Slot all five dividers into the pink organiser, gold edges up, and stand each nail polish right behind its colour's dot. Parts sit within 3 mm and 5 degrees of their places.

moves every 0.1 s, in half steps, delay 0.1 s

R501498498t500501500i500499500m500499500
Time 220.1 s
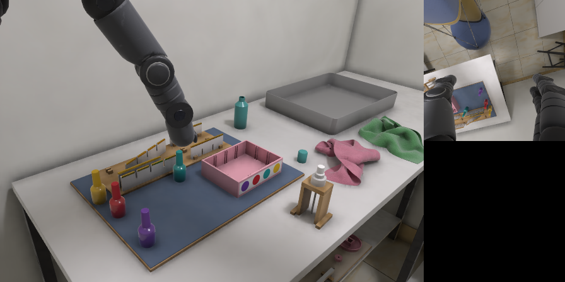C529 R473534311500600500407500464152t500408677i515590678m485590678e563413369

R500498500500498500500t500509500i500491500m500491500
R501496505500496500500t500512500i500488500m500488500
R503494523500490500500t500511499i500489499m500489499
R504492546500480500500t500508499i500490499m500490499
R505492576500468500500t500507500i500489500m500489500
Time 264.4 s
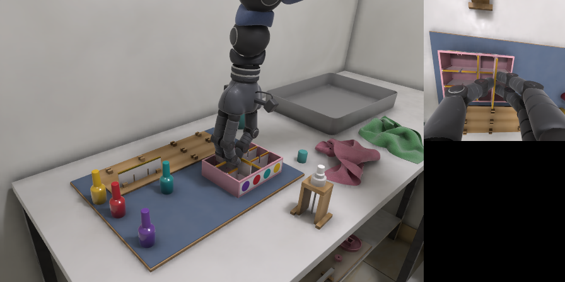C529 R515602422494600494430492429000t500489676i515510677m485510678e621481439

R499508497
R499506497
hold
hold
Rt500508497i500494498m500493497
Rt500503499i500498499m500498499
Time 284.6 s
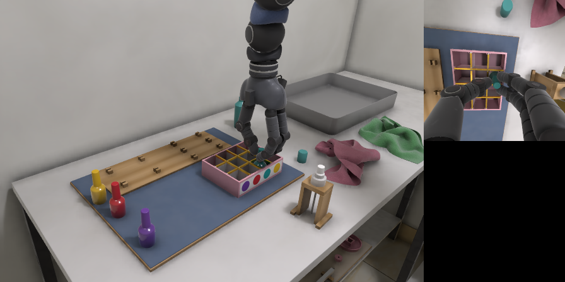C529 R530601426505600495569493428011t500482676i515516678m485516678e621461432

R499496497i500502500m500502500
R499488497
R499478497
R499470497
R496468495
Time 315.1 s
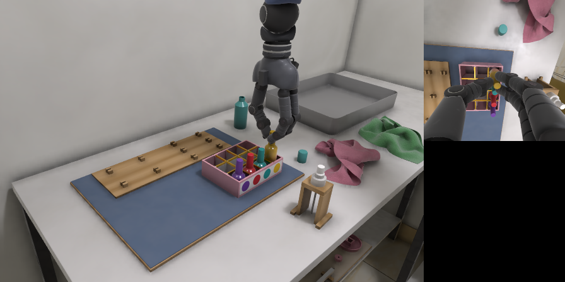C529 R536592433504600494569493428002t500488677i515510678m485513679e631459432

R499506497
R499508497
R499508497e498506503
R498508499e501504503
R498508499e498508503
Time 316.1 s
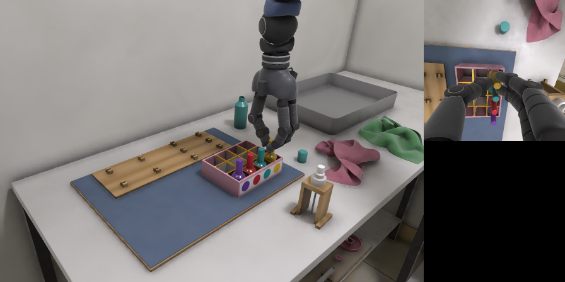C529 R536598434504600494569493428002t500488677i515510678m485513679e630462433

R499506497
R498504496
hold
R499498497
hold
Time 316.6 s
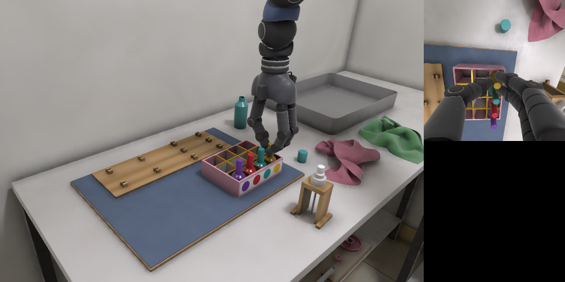C529 R536600433504600494569493428002t500488677i515510678m485513679e630463433

hold
R498500499t500503499i500499500m500497499
R498502499t500499500i500499500m500499500
R499504497t500498500i500502500m500502500
Rt500497500i500503500m500503500
R499504497t500496500i500505500m500504500
Rt500492500i500509500m500508500
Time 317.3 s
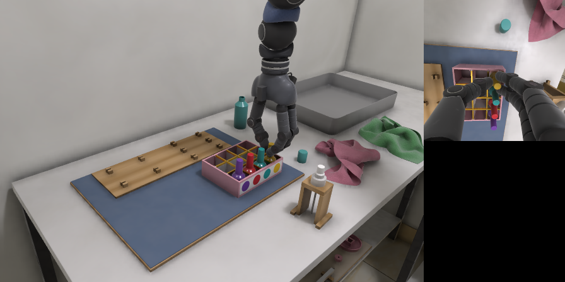C529 R536601433504600494569493428005t500486677i515511678m485515679e629463434

Rt500494500i500509500m500507499
R499492497i500506500m500503499
R498480496i500502501
R496466495502500501500t500496500i500504500m500503500
R488450489503500502500t500487500i500512500m500511500
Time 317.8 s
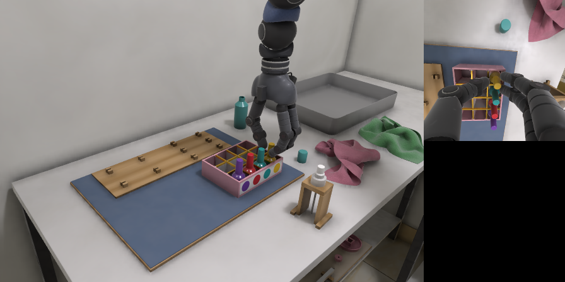C529 R536600433504600494569493428020t500479677i515521678m485521678e630463433

R479438481505500503500t500480500i500520500m500519500e502464485
R470430476505500503500t500479500i500521500m500521500e497458482
R466424474506500506500i500515500e496458479
R475428479
R486434488503500502500
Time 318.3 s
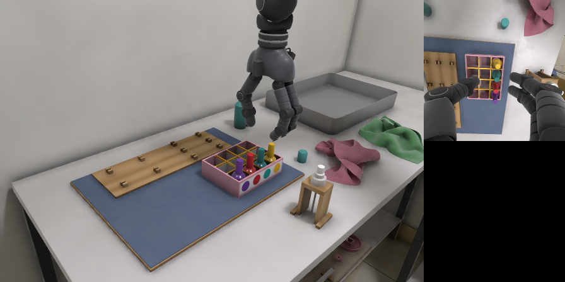C529 R530583429500600499569499428064t500456677i515542678m485542678e630452429

R494448494
R498462496
R498478499
R498488499
hold
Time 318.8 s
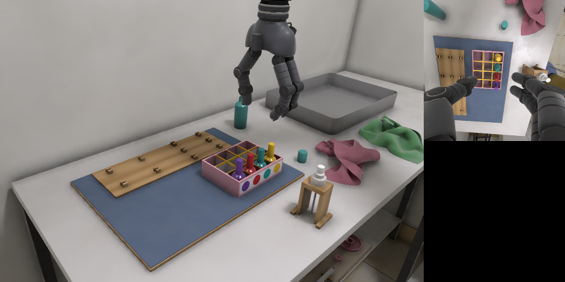C529 R529571428499600500569501428069t500454677i515545678m485545678e632446425

hold
hold
hold
hold
hold
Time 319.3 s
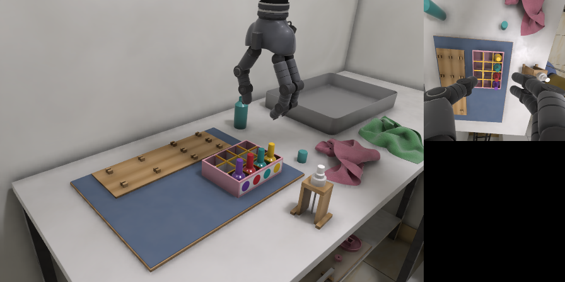C529 R529571428499600500569501428069t500454677i515545678m485545678e632446425

hold
hold
hold
hold
hold
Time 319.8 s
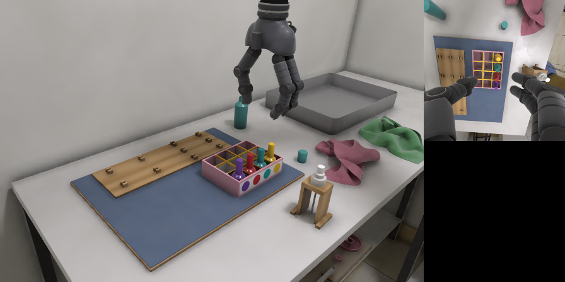C529 R529571428499600500569501428069t500454677i515545678m485545678e632446425

done
